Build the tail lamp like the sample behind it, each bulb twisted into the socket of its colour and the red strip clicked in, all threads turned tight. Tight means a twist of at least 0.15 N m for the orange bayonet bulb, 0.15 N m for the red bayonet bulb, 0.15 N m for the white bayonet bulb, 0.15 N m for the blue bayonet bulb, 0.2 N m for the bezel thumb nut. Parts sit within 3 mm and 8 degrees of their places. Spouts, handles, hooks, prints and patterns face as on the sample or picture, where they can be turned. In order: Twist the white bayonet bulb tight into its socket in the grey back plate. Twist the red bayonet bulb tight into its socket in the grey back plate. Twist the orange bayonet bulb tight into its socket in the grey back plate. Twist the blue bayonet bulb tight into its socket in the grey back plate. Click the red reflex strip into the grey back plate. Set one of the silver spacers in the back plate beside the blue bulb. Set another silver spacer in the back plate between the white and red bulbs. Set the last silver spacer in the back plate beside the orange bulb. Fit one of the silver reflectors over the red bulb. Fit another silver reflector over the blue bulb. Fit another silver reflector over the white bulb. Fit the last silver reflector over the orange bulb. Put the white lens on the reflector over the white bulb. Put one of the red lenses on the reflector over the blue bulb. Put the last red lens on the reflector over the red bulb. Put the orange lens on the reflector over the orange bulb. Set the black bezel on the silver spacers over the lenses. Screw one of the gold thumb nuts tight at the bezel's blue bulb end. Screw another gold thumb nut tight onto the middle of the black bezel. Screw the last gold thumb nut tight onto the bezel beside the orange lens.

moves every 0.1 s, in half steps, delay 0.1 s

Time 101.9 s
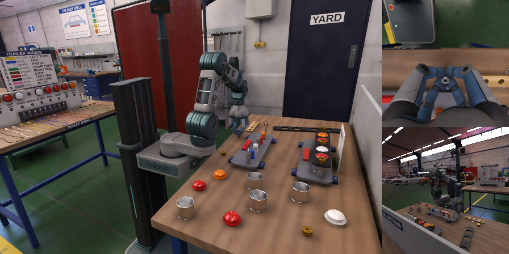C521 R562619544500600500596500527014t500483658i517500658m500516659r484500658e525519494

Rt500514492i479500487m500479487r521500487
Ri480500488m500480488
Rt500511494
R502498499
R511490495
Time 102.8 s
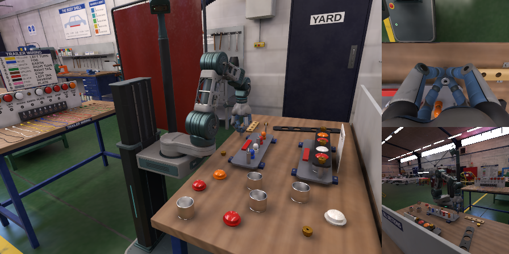C521 R567615543500600500596500527011t500485656i515500656m500515656r485500656e526519493

R574434479e522508494
R576434478e528512498
R575434477
R570438479
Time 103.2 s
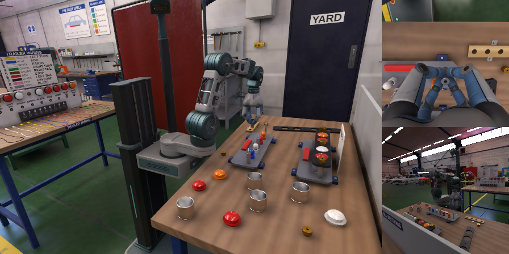C521 R582601539500600500596500527011t500485656i515500656m500515656r485500656e530520492

R563448484
R548470489
R532488492
R515498495
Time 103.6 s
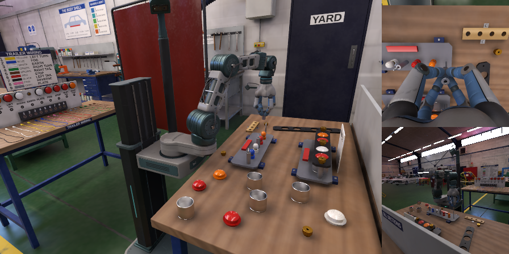C521 R596591535500600500596500527011t500485656i515500656m500515656r485500656e537522493

hold
hold
hold
hold
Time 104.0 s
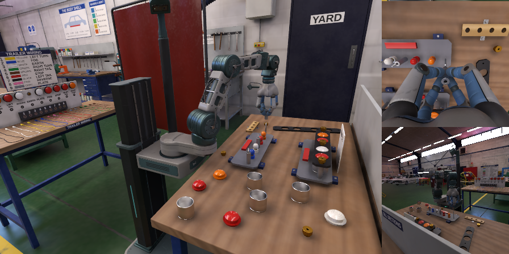C521 R598591534500600500596500527011t500485656i515500656m500515656r485500656e538523494

R502508499
R503514501
R503518501
R500520500
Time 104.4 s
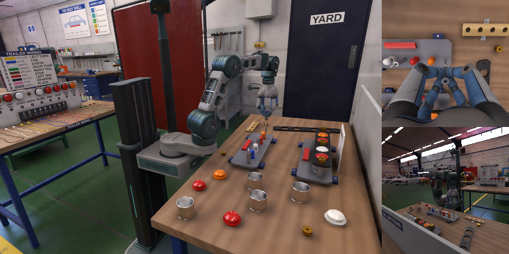C521 R598592534500600500596500527011t500485656i515500656m500515656r485500656e538523494

R499520498
R500520500
R500514500
R500510500
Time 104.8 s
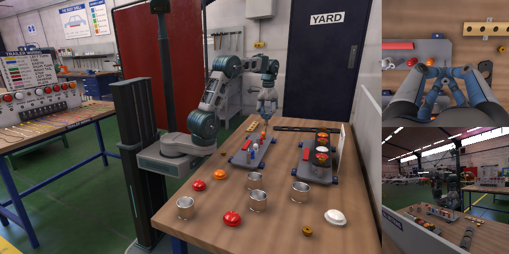C521 R598596534500600500596500527011t500485656i515500656m500515656r485500656e539523494

hold
hold
hold
R499512498
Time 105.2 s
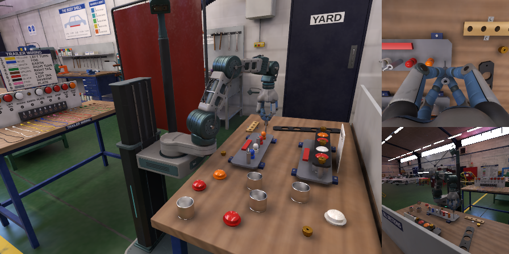C521 R598598534500600500596500527011t500485656i515500656m500515656r485500656e539524494

R499528498
R498542501
R498546501
R500546500
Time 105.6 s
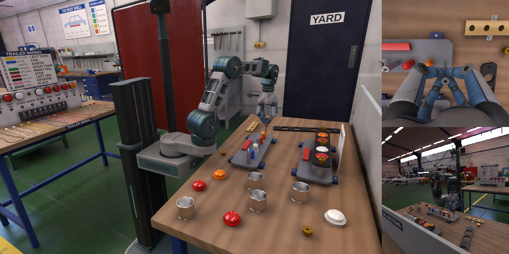C521 R598603534500600500596500527011t500485656i515500656m500515656r485500656e539524494

R500542500
R500534500
R500526500
R500518500
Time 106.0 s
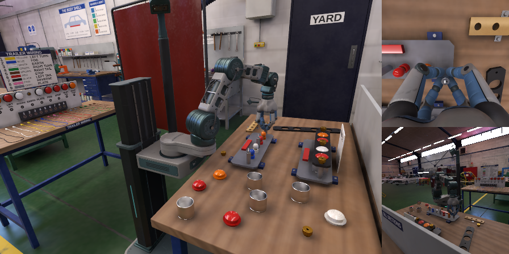C521 R598612534500600500596500527011t500485656i515500656m500515656r485500656e541526495

R500512500t500511495i480499489r520499489
R500506500i480499489r520499489
Ri480499488r520499488
Ri480499488r520499488
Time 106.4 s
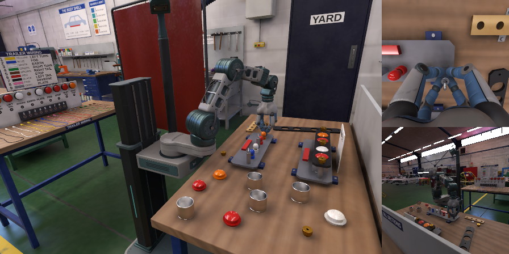C521 R598615534500600500596500527011t500485656i515500656m500515656r485500656e542527495

Ri480499488r520499488
Rt500508496i485499492m500485492r515499492
R500500500t500503499i495500498m500495498r505500498
R500498500t500499500i501500500m500501500r499500500
R500490500t500497500i503500500m500503500r497500500
R500480500t500495500i504500500m500504500r496500500
R500462500
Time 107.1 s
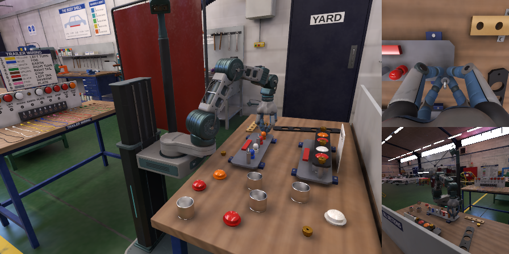C521 R598613534500600500596500527016t500482656i518500657m500517657r483500657e541526495

R500450500t500498500i503500500m500504500r496500500
R500452500t500498500i503500500
R500464500i503500500m500503500r497500500
R500480500t500498501
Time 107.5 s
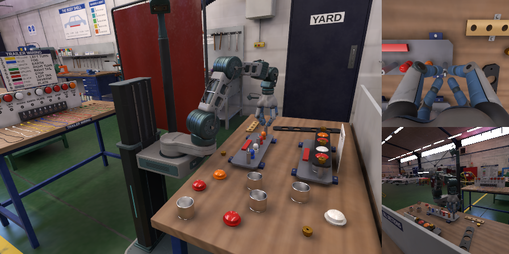C521 R598604534500600500596500527023t500479656i521500657m500521657r479500657e540524494

Ri502500501m500502501
Rt500499501r499500501
hold
R499496498t500494500i506500500m500506500r493500500
R500478491t500482500i518500500m500518500r482500500
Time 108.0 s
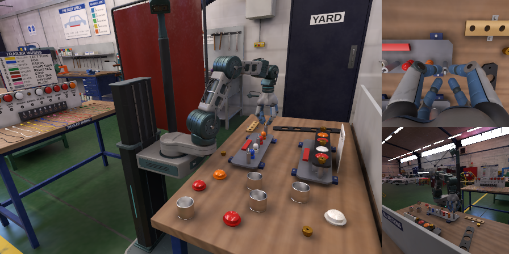C521 R598602534500600500596500527028t500477657i524500658m500523658r477500658e539524494

R499460478t500481500i519500500m500519500r481500500
R495458447
R494466415
R492482396
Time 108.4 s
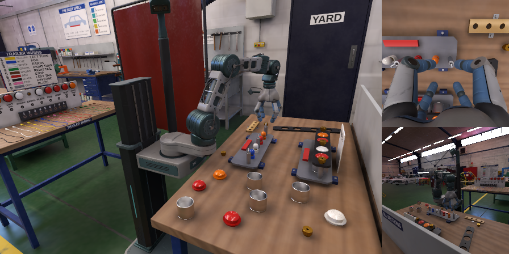C521 R597595527500600500596500527065t500458658i542500658m500542658r458500658e537522491

R490498392
R491506394
R490506392
R492506391e474500448
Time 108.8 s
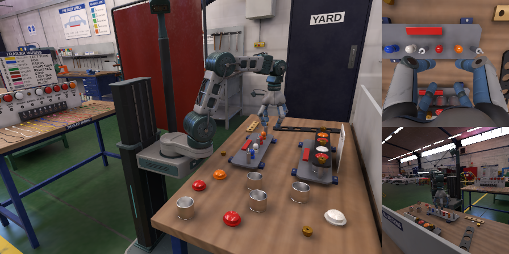C521 R595595504500600500596500527067t500457658i543500658m500543658r457500658e530519479

R492506391
R490508392
R491508394
R491508394
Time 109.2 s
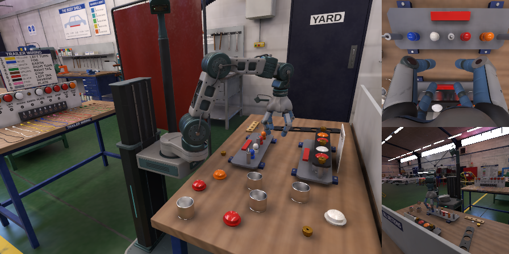C521 R594596481500600500596500527067t500457658i543500658m500543658r457500658e524519468

R493506393
R493506393
R491506394
R491508394
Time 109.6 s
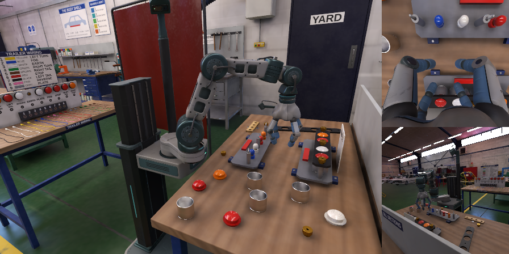C521 R592597458500600500596500527067t500457658i543500658m500543658r457500658e521519460

R491508394
R492508391
R492506391
R491508394
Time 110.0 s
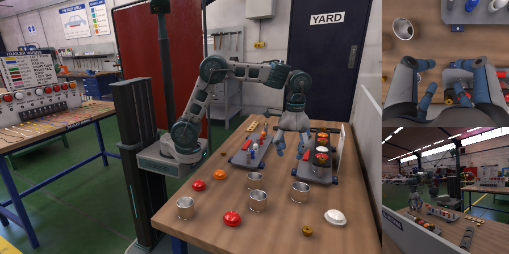C521 R590599435500600500596500527067t500457658i543500658m500543658r457500658e521520452

R492510396
R492514400
R492518411
R495522436e506522466
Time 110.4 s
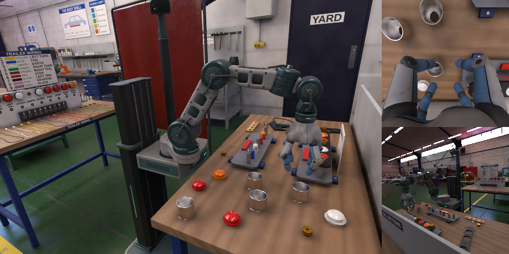C521 R588602414500600500596500527067t500457658i543500658m500543658r457500658e523524443

R497524464
R498516486
hold
hold
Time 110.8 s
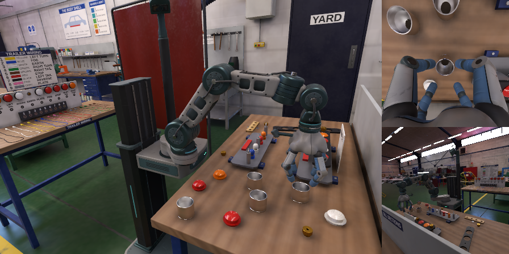C521 R588605407500600500596500527067t500457658i543500658m500543658r457500658e524527438

R500500500500500500500
hold
R500502500
R498514501
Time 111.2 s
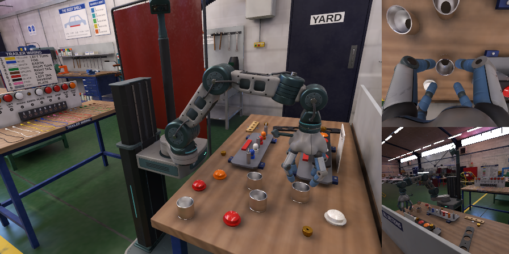C521 R588606407500600500596500527067t500457658i543500658m500543658r457500658e524527438

R496530500
R497540499
R500542500
R501538502
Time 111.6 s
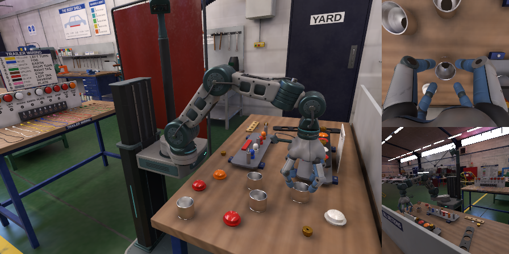C521 R587612407500600500596500527067t500457658i543500658m500543658r457500658e525528438

R501530502
R500518500
R500510500t500506500i493500500m500493500r507500500
R500506500t500501499i497500499m500497499r503500499
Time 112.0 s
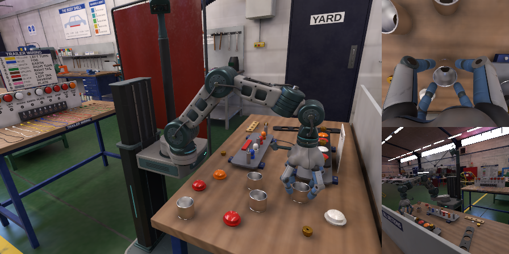C521 R588618407500600500596500527067t500457658i543500658m500543658r457500658e526529437

R500504500t500506499i491500498m500491498r509500498
Rt500505500i495500500m500495500r505500500
Rt500504500
Rt500500501i502500501m500497501r498500501
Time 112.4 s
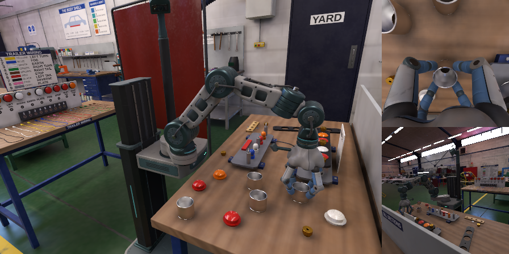C521 R588618407500600500596500527053t500463657i536500657m500536657r464500657e526530437

Rt500502500i496500499m500497499r503500499
Rt500507498i489500496m500490496r511500496
Rt500512496i482500494m500484494r518500494
R499498503t500512495i482500493m500483493r518500493
R499488512t500511496i483500494r517500494
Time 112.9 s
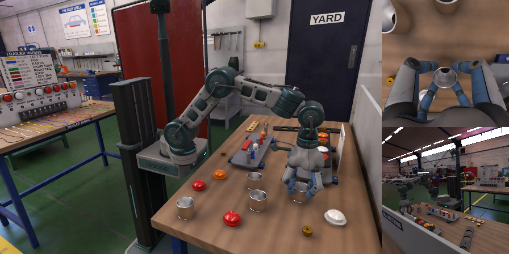C521 R588618407500600500596500527050t500464657i535500657m500534657r465500657e526530437

R499478527
R498470554
R496466577
R495464595
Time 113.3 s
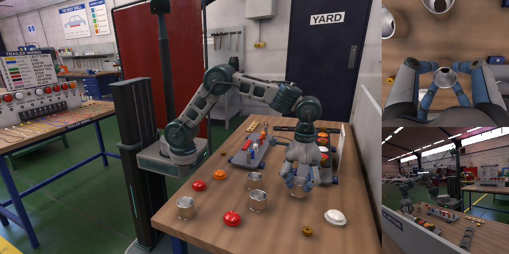C521 R587614412500600500596500527050t500465657i534500657m500533657r466500657e524527440

R497466603
R496468607
R496468607
R496468605
